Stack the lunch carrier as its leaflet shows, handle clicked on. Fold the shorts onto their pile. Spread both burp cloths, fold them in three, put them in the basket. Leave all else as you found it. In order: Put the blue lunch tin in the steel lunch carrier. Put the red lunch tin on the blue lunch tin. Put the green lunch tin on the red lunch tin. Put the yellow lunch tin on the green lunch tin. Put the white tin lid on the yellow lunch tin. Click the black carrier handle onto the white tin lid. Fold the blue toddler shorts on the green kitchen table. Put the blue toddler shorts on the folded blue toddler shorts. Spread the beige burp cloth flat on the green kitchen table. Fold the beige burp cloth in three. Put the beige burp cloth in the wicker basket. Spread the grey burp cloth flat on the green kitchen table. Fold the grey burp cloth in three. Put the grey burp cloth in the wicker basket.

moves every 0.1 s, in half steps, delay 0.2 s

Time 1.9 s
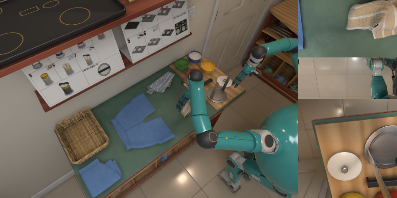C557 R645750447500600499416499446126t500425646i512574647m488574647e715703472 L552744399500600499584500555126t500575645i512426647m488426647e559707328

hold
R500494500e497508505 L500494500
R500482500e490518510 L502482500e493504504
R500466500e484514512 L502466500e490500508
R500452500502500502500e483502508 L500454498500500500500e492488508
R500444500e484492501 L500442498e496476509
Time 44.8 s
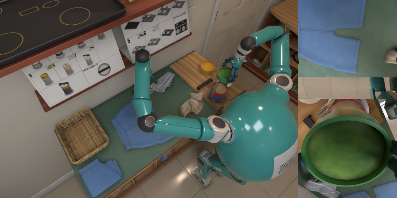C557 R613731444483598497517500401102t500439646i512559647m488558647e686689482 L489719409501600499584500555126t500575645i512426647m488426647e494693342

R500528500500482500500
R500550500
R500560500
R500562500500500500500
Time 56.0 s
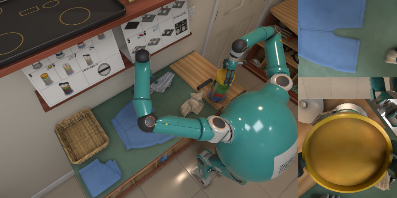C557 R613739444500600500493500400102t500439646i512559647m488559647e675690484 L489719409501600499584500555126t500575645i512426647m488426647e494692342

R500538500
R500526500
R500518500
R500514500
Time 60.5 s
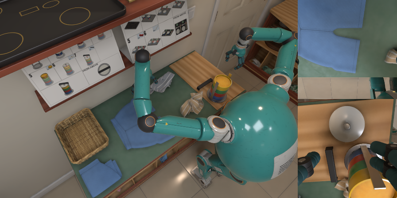C557 R632741473500600499558500419063t500457646i512537647m488538647e706697477 L489719409501600499584500555126t500575645i512426647m488426647e494693342

R500564500t500502500i500499500m500498500
R500562498t500513498i500494499m500493499
R500562498t500501500i500504500m500504500
R500562498i500504500
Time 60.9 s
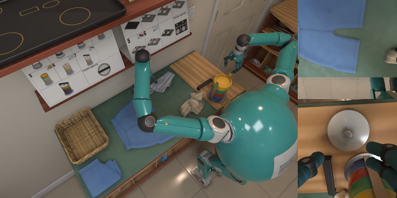C557 R633755474500600500559500419052t500462645i512532646m488532647e707702478 L489719409501600499584500555126t500575645i512426647m488426647e494693342

R500560500e498516502
R500552500
R500542500
R500524500
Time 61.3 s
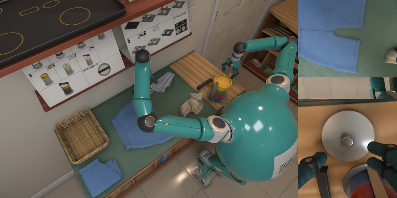C557 R633768474500600500559500419054t500464645i512535646m488535646e707706479 L489719409501600499584500555126t500575645i512426647m488426647e494692342

R500506500
hold
hold
R498518500t500505500i500495500m500495500
R498536498
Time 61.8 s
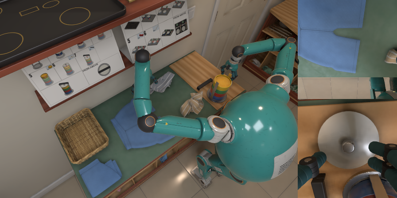C557 R633773474500600500559500419055t500463645i512535646m488535646e707707479 L489719409501600499584500555126t500575645i512426647m488426647e494692342

R498542498t500505500
R500538500t500505500i500495500m500495500
R500522500t500505500i500495500m500495500
Rt500502500i500498500m500498500
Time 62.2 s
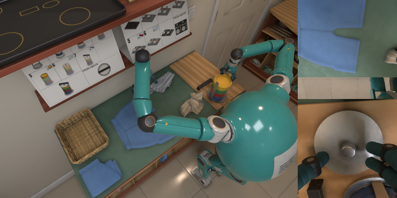C557 R633780474500600500559500419046t500468645i512531646m488531646e706711480 L489719409501600499584500555126t500575645i512426647m488426647e494692342

R500500500t500510498i500493499m500493499
Rt500518495i500486497m500486497
Rt500523492i500482495m500482495
Rt500514495i500487497m500487497
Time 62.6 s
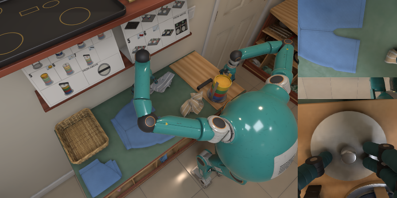C557 R633782473500600500559500419034t500475645i512526646m488526646e706711480 L489719409501600499584500555126t500575645i512426647m488426647e494692342

Rt500512496i500489497m500489497
hold
Rt500512496i500489497m500489497
Rt500513495i500489497m500489497
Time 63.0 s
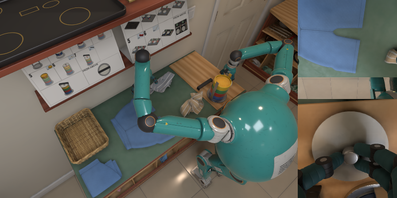C557 R633782474500600500559500419011t500487642i512515644m488515644e706711480 L489719409501600499584500555126t500575645i512426647m488426647e494692342

Ri500488497m500488497
Rt500514494i500488496m500488496
Ri500487496m500487496
hold
R500482500
R500456500
R500434500
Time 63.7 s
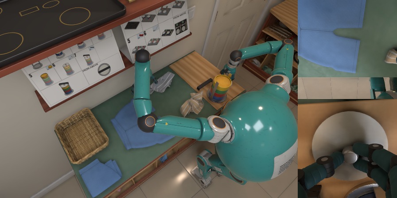C557 R633780473500600500559500419010t500487643i512515645m488515645e706711480 L489719409501600499584500555126t500575645i512426647m488426647e494692342

R500420500
R500412500
R500412500e500460492
R502412500e501466494
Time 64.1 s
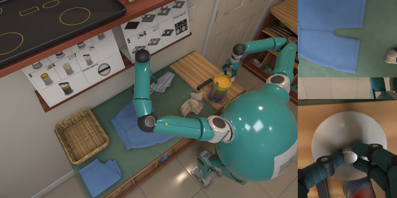C557 R633764474500600500559500419010t500487643i512515646m488515645e707704478 L489719409501600499584500555126t500575645i512426647m488426647e494692342

R502412500e497470495
R500412500
R500414498
R491424488
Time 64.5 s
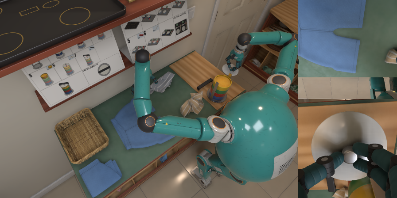C557 R633744474500600500559500419010t500487643i512515646m488515646e706697477 L489719409501600499584500555126t500575645i512426647m488426647e494693342

R479442472
R468466456
R461490445
R456500438
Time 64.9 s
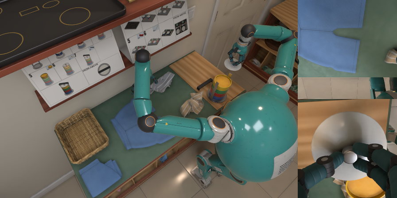C557 R629731468500600500559500419010t500487643i512515646m488515646e699694480 L489719409501600499584500555126t500575645i512426647m488426647e494693342

R456504438
R456504438e434490515
R458504440e434484508
R464502447e438488506
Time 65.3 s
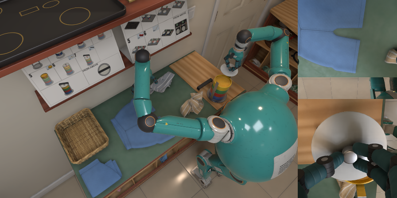C557 R619732454500600500559500419010t500487643i512515646m488515646e685692484 L489719409501600499584500555126t500575645i512426647m488426647e494693342

R470502457e450494505
R480500474500500502500
hold
hold
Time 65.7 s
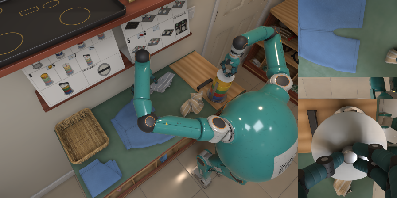C557 R612732445500600500559500419010t500487643i512515646m488515646e673690484 L489719409501600499584500555126t500575645i512426647m488426647e494692342

hold
R502514500
R502528498
R502534498
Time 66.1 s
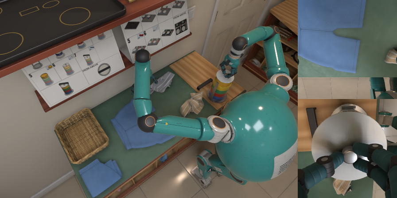C557 R612733445500600500559500419010t500487643i512515646m488515646e673691485 L489719409501600499584500555126t500575645i512426647m488426647e494692342

R500532500
R500526500
R500520500
R500514500
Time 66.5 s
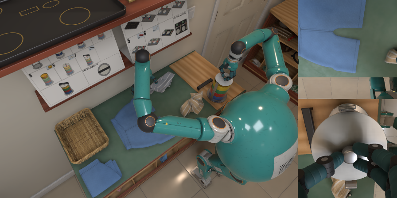C557 R613740444500600500559500419010t500487643i512515646m488515646e673694485 L489719409501600499584500555126t500575645i512426647m488426647e494692342

R500512500
R500510500
R500510500
hold
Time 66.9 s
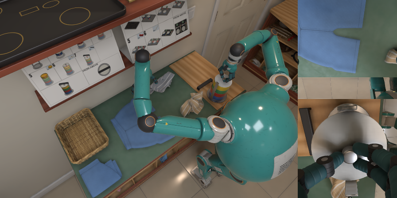C557 R613743444500600500559500419010t500487643i512515646m488515645e674696486 L489719409501600499584500555126t500575645i512426647m488426647e494692342

hold
Rt500511495i500490496m500490496
Rt500504499i500497499m500497499
Rt500499500i500501500m500501500
Rt500498500i500502500m500502500
Rt500497500i500503500m500503500
Rt500496500i500504500m500504500
Rt500490501i500510500m500510500
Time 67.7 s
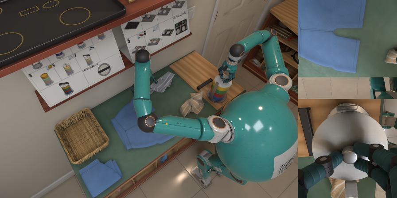C557 R613744444500600500559500419015t500485643i512516646m488516646e674696486 L489719409501600499584500555126t500575645i512426647m488426647e494692342

Rt500491502i500509501m500509501
Rt500492502
Rm500504501
Rm500503501
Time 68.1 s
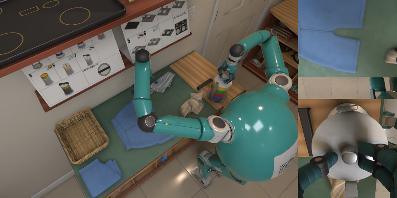C557 R613744444500600500559500419031t500476645i512524646m488524646e674696486 L489719409501600499584500555126t500575645i512426647m488426647e494692342

Ri500502500
Rt500499500
Ri500501500
R500502500m500502500
Ri500499500
hold
R500488500m500502501
R498464500
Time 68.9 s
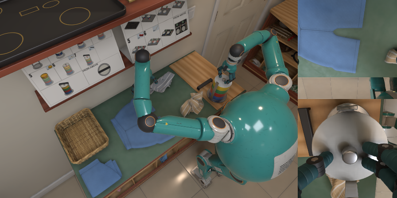C557 R613744444500600500559500419037t500472645i512527646m488527646e674696486 L489719409501600499584500555126t500575645i512426647m488426647e494692342

R487454517m500499500
R468464542
R454482561e484498500
R446496571
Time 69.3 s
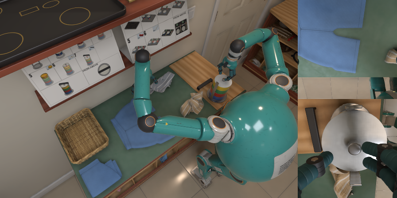C557 R609736449500600500559500419037t500472645i512527646m488528647e672694485 L489719408501600499584500555126t500575645i512426647m488426647e494692342

R445502574500500500500
R445506574e470512503
R454520559e477498499
R470544539e492500500
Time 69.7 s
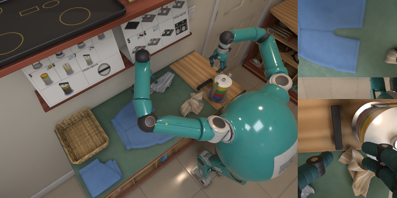C557 R598736465500600499559499419037t500472645i512526646m488527647e666696486 L489719409501600499584500555126t500575645i512426647m488426647e494692342

R485562518
R497570505
R502572498
R501572496
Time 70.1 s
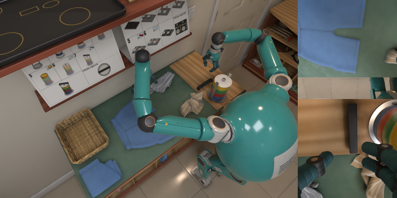C557 R593748470500600500559500419037t500472645i512526646m488527647e665699487 L489719409501600499584500555126t500575645i512426647m488426647e494693342

R501574496
R502572498
R502564498
R502550498
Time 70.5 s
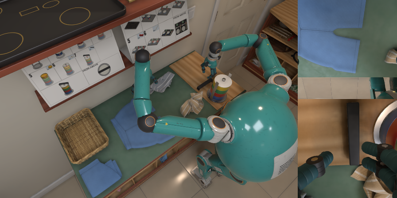C557 R594764469500600500559500419037t500472645i512526646m488527647e666707488 L489719409501600499584500555126t500575645i512426647m488426647e494693342

R502534498
hold
R500502500
hold
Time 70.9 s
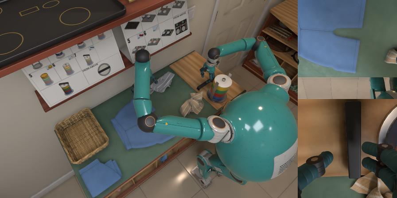C557 R594772469500600500559500419037t500472645i512526646m488527647e666711488 L489719409501600499584500555126t500575645i512426647m488426647e494693342

hold
R503512495
R505524493
R505530493
R503530495
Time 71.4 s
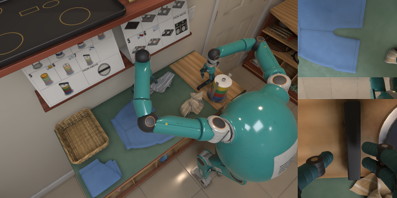C557 R595774468500600500559500419037t500472645i512526646m488527647e666713488 L489719409501600499584500555126t500575645i512426647m488426647e494693342

R502530498
R502528500
R500516500
hold
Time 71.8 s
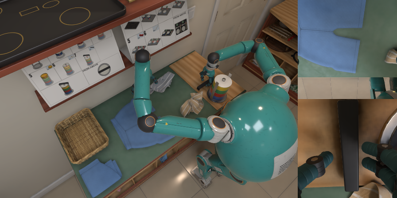C557 R595781467500600500559500419037t500472645i512526646m488527647e666716488 L489719409501600499584500555126t500575645i512426647m488426647e494693342

R500500500
hold
Rt500504500i500496500m500496500
Rt500505500m500495500
Rt500505500i500495500m500495500
Rt500505500i500495500m500495500
